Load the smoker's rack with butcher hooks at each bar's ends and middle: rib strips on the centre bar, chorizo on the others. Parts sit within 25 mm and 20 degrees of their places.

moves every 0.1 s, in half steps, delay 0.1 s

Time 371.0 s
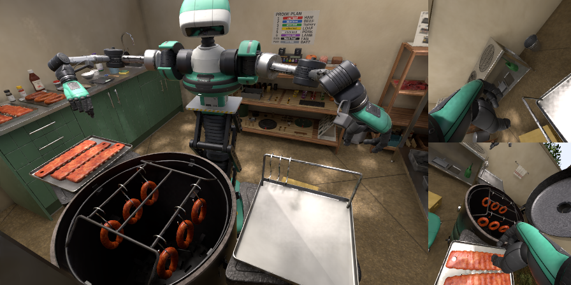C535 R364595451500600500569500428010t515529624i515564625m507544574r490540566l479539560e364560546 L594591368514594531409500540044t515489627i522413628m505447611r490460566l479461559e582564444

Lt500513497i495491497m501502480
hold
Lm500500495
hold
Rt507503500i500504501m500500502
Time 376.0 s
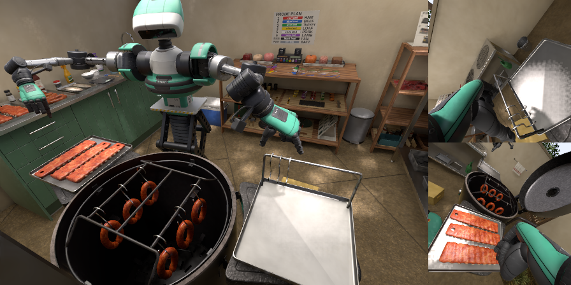C535 R316597457500600500571500429000t521544580i518548625m506544574r490540566l478538560e313561552 L542594373515594531409501542061t515506624i515403626m506457574r490460566l479461559e532565450

R600540517498484501500 L546542508t500488500i500510500
R604544516498482501500 L531528505t500488500i500511500
R603548515498482501500 L513512502t500489500i500511500
R600550514498482501500 Lt500489500i500510500
R601548516497482499500 Lt500490500i500512500
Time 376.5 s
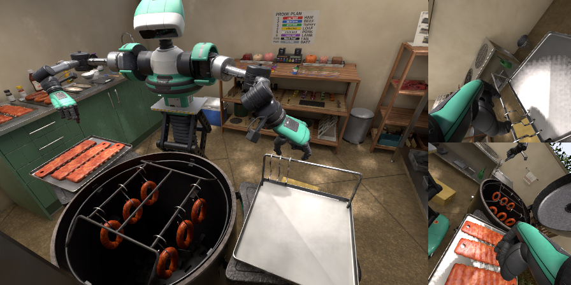C535 R345610461498600498581501442000t521544580i518548625m506544574r490540566l478538560e313564556 L550602374514594531409500542032t515486625i515421626m506457574r490460566l479461559e536568453

R604548516496482500500 L500500500t500491500i500512500
R604546516497482502500 Lt500491500i500513500
R600546514498482501500e498492469 Lt500490500i500506500
R580550511497486499500e498492469 Lt500490500i500506500e503494501
R558554508497490499500 Lt500496499i500507498
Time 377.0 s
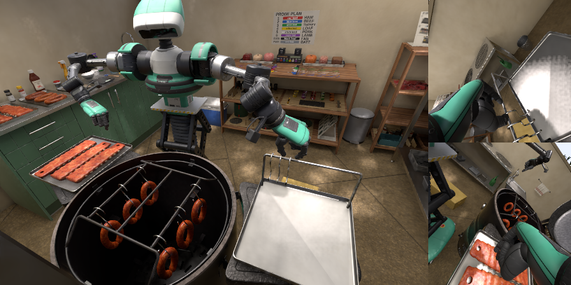C535 R368621465497600496589500454000t521544580i518548625m506544574r490540566l478538560e312564552 L550602374514594531409500542012t515473625i516435626m506457574r490460566l479461559e536568453

R531552505 Lt500499500i500503500
R511536503500498500500 Lt500498499i500503499
R501520502 Lt501492498i501507498m500499499r500500499l500500499
R500508500 Lt500499500i500501500m500499500r500500501l500500501
Lt500496499i500504499m500500499r500500499l500500499
